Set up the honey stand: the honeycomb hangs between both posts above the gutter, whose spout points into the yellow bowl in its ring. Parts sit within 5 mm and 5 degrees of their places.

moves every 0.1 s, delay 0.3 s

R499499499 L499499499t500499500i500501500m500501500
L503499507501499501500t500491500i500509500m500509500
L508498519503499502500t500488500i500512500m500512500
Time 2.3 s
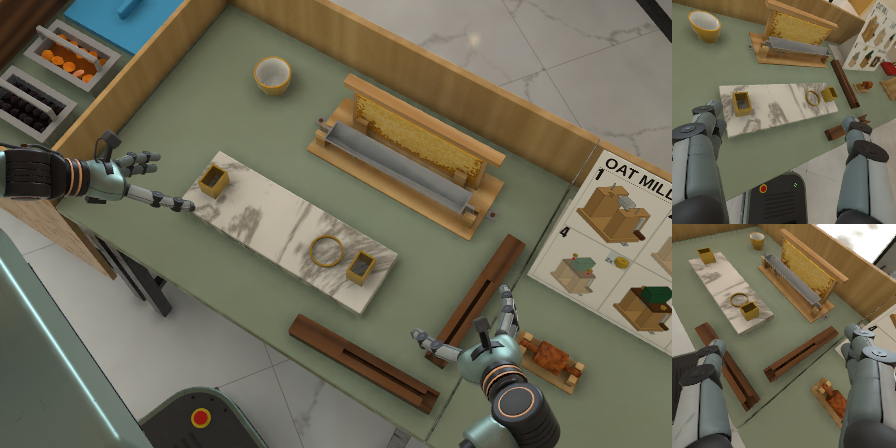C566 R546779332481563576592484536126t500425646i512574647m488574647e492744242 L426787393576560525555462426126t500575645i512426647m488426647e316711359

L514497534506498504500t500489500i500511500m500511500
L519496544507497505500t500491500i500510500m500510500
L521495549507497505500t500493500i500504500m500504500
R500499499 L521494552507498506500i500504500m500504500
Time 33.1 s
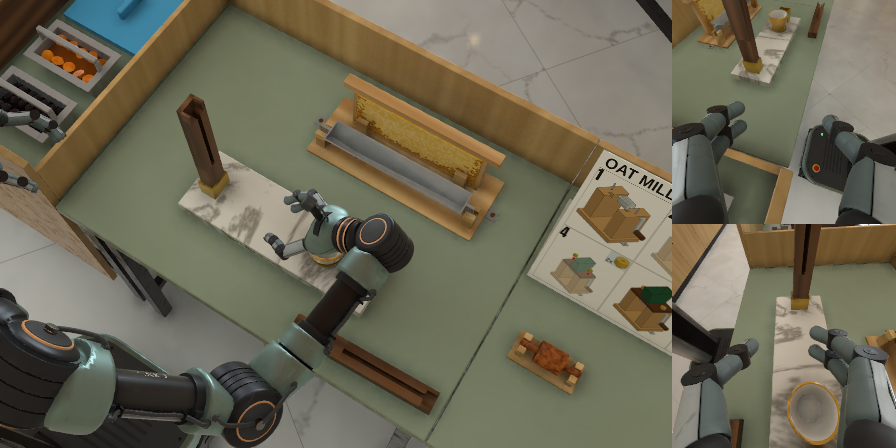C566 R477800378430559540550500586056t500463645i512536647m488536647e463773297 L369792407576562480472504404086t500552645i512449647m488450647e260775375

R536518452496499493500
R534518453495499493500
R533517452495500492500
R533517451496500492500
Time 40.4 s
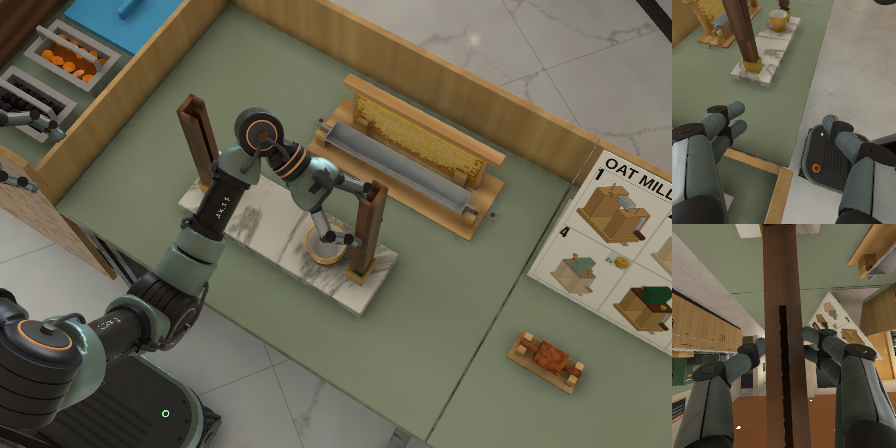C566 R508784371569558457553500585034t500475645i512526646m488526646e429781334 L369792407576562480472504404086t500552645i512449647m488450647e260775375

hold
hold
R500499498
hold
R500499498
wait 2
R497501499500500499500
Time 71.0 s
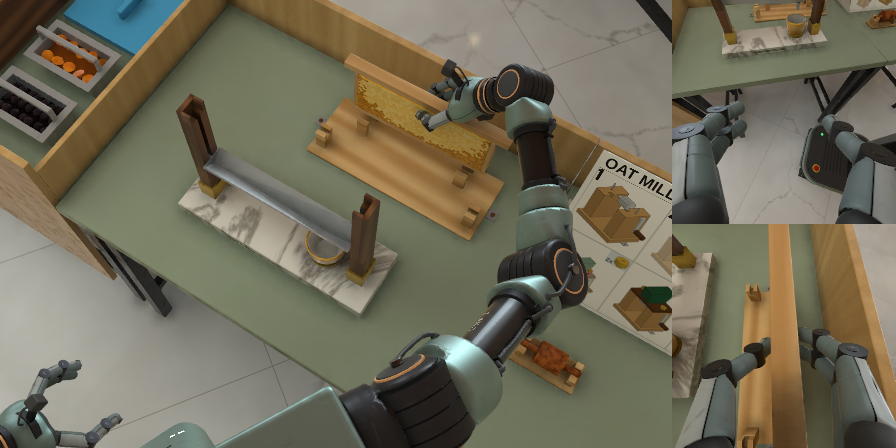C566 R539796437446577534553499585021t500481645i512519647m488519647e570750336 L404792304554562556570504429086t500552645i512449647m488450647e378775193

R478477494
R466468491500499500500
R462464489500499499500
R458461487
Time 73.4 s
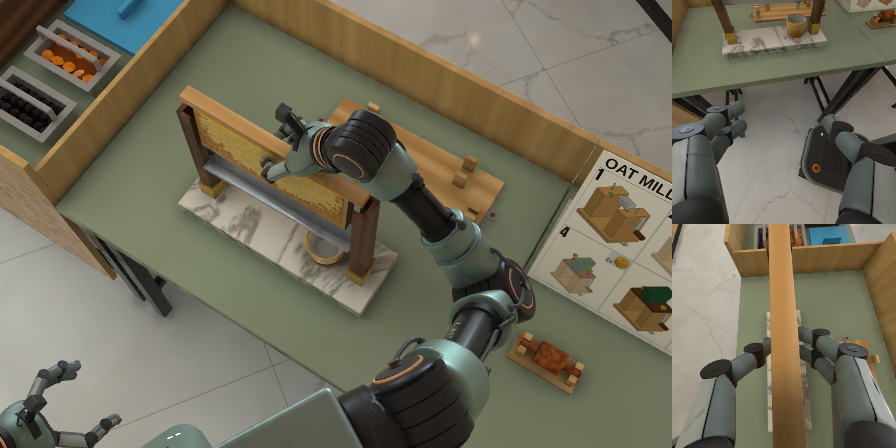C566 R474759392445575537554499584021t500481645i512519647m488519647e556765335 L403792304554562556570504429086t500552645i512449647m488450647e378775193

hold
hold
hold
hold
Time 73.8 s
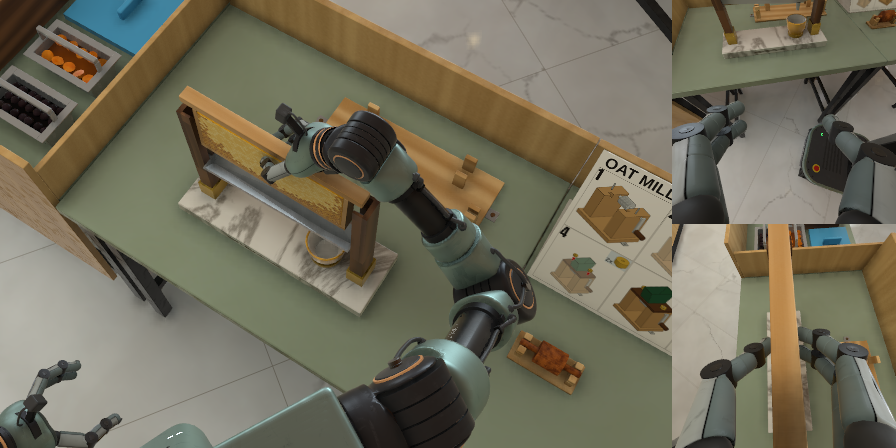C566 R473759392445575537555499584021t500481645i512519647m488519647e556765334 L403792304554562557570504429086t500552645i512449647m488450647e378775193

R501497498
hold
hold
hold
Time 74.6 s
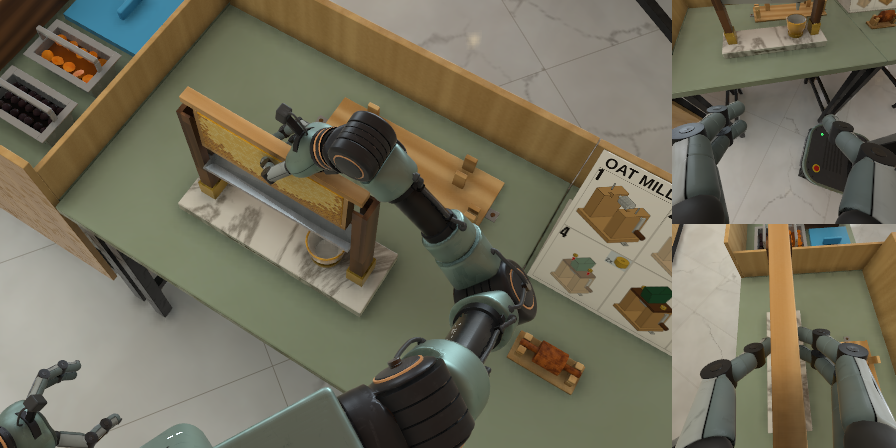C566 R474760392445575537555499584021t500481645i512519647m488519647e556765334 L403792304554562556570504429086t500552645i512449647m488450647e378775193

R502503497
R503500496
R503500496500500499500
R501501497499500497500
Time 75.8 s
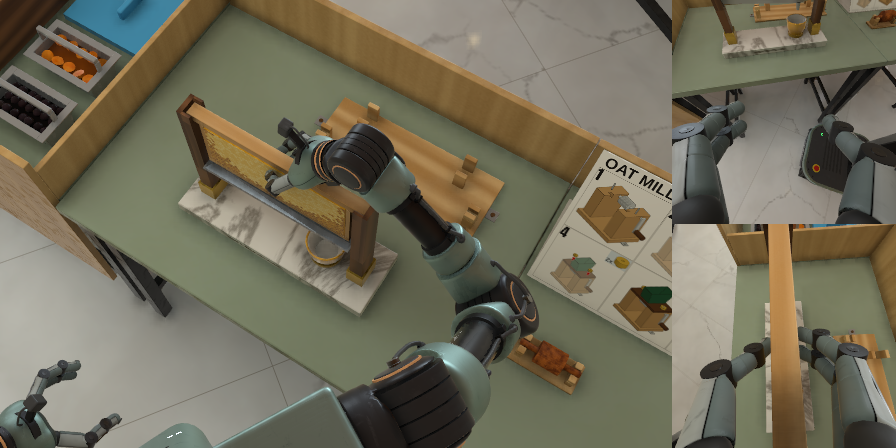C566 R475769391447577535554499584021t500481645i512519647m488519646e557769330 L403792304554562556570504429086t500552645i512449647m488450647e378775193

R500499499t500520492i500483494m500484494
Rt500507498i500494498m500494498
Rt500499500i500501500m500501500
Rt500498500i500502500m500502500
Rt500497500i500503500m500503500
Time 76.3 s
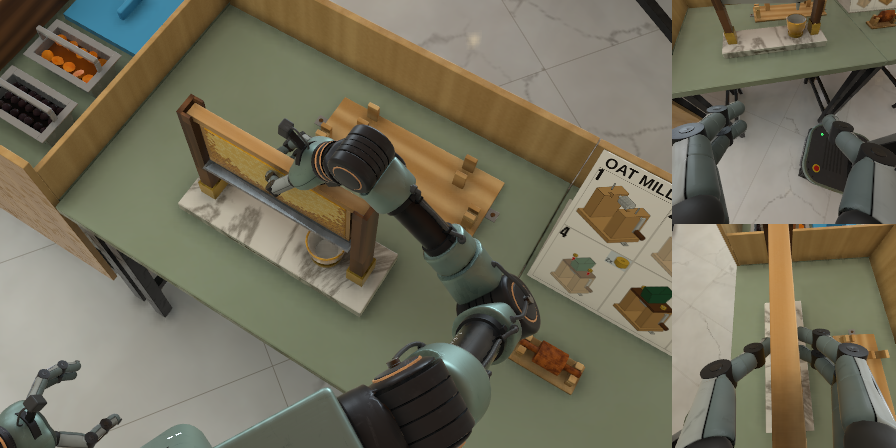C566 R475769391447577536554499584021t500481645i512519647m488519646e557769329 L403792304554562556570504429086t500552645i512449647m488450647e378775193

Rt500496500i500504500m500504500
Rt500494500i500505500m500505500
Ri500503500m500503500
hold
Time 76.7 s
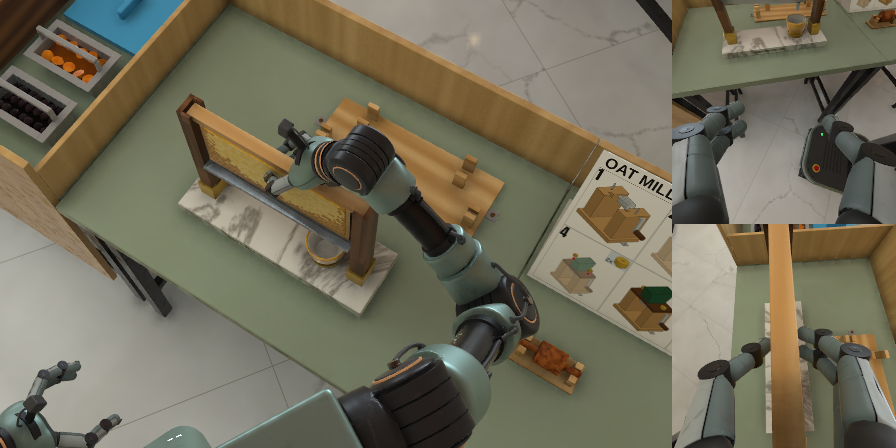C566 R475769391447577536554499584027t500478646i512522647m488522647e557769329 L403792304554562557570504429086t500552645i512449647m488450647e378775193

hold
R501498498
R504493496
R509487493
R514480490
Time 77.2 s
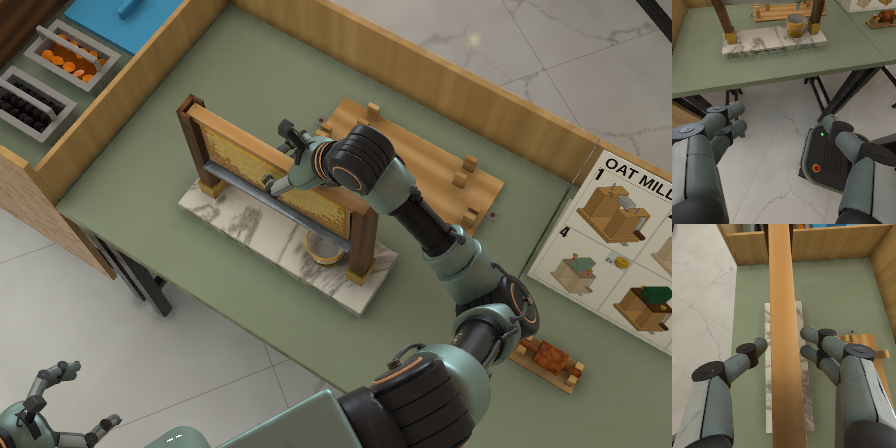C566 R475769391447577536554499584036t500473646i512526647m488526647e557769329 L403792304554562557570504429086t500552645i512449647m488450647e378775193

R516475488t500498500i500502500m500502500
R514469489
R511464491t500497500i500503500m500503500
R508460493t500496500i500504500m500504500
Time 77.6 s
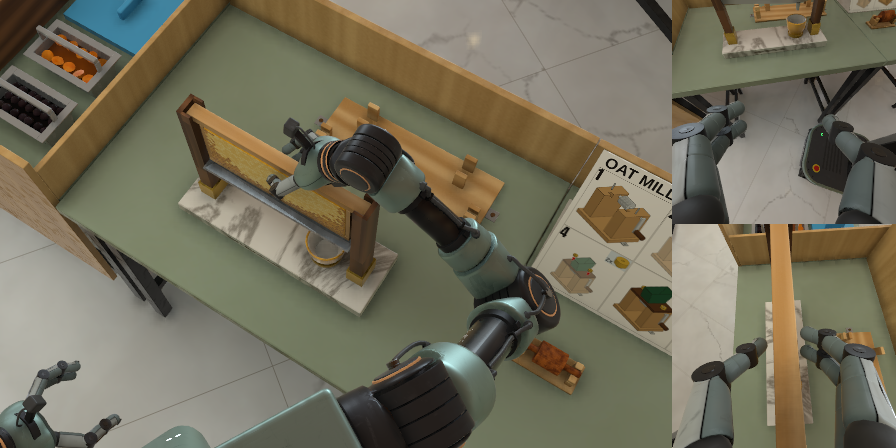C566 R478765389447577536555499584036t500473646i512526647m488526647e566761331 L403792304554562557570504429086t500552645i512449647m488450647e378775193

R506459494t500497500
R505464496t500496500i500504500m500504500
R504473497
R502485498
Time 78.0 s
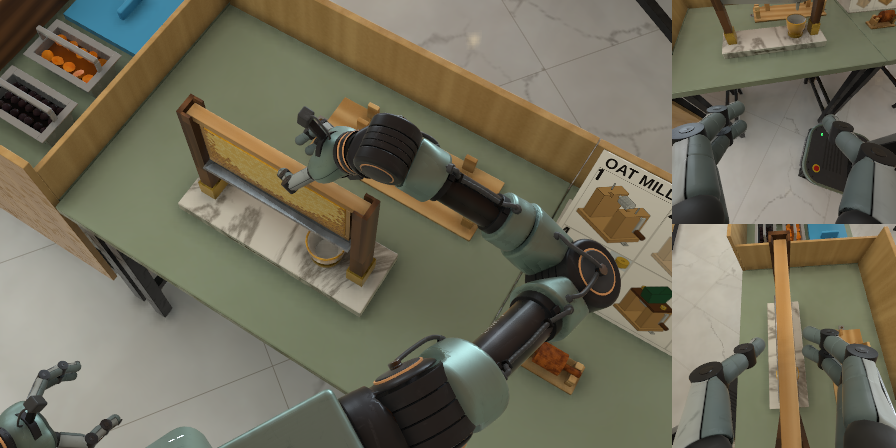C566 R483751386447577536555499584042t500470646i512529647m488529647e578740334 L403792303554562557570504429086t500552645i512449647m488450647e378775193

hold
R500498499
hold
hold
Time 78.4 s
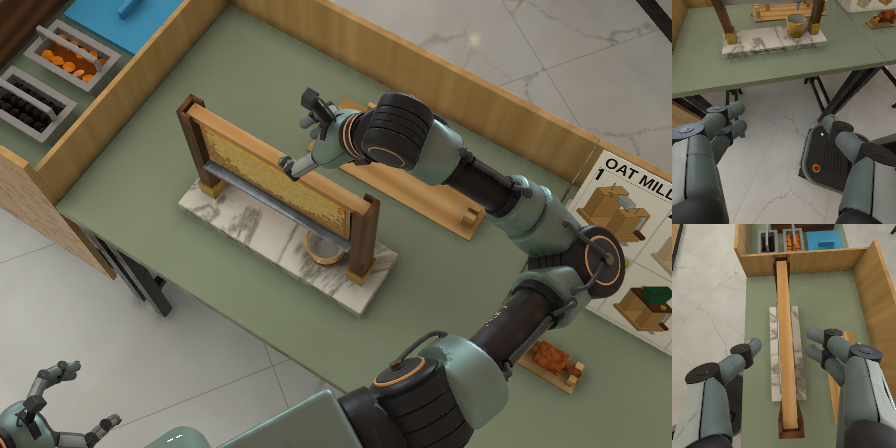C566 R484739384447577536554499584049t500466646i512532647m488532647e577736337 L403792304554562557570504429086t500552645i512449647m488450647e378775194

hold
hold
hold
R501500499
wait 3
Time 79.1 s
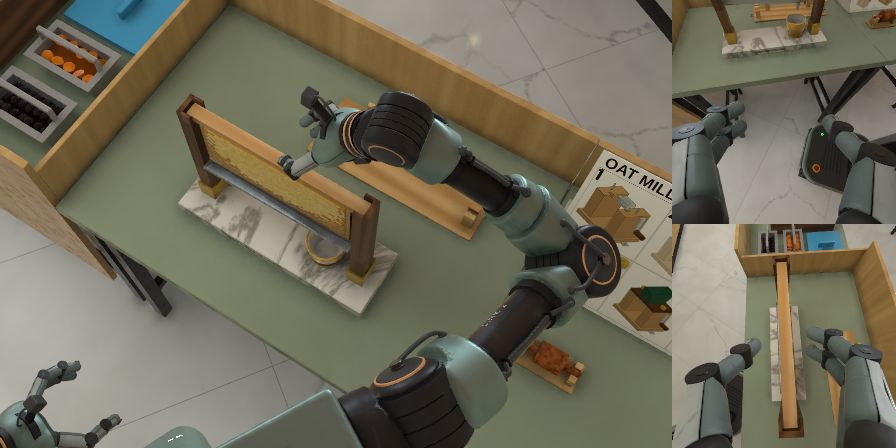C566 R484739385447577536554499584050t500466646i512532647m488532647e577737337 L403792304554562557570504429086t500552645i512449647m488450647e378775193

hold
hold
hold
hold
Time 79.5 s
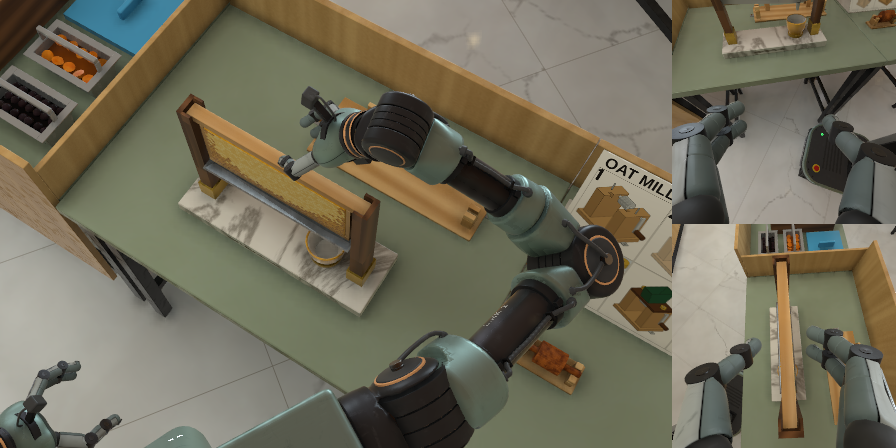C566 R484739385447577536554499584050t500466646i512532647m488532647e577736337 L403792304554562557570504429086t500552645i512449647m488450647e378775193

hold
hold
hold
hold
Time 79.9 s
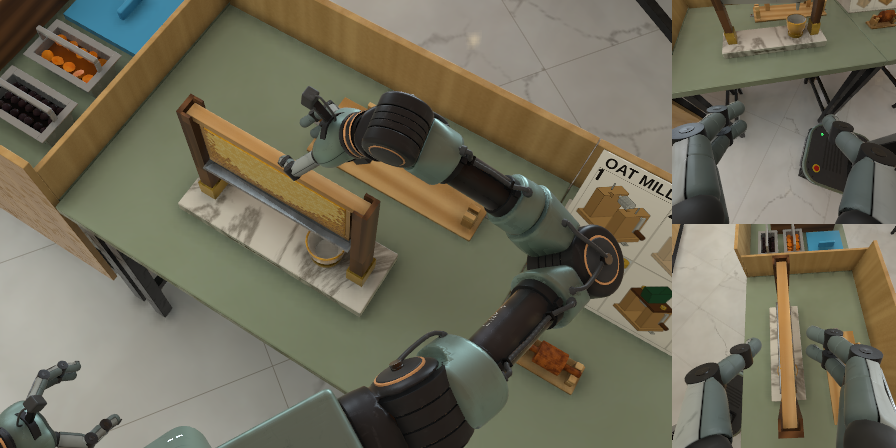C566 R484739385447577536554499584050t500466646i512532647m488532647e577736337 L403792304554562557570504429086t500552645i512449647m488450647e378775193

hold
hold
hold
hold
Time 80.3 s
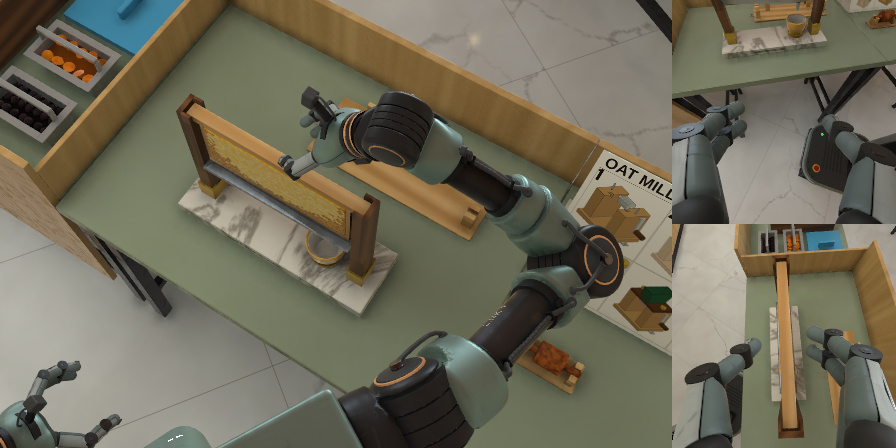C566 R484739385447577536554499584050t500466646i512532647m488532647e577736337 L403792304554562557570504429086t500552645i512449647m488450647e378775193

done
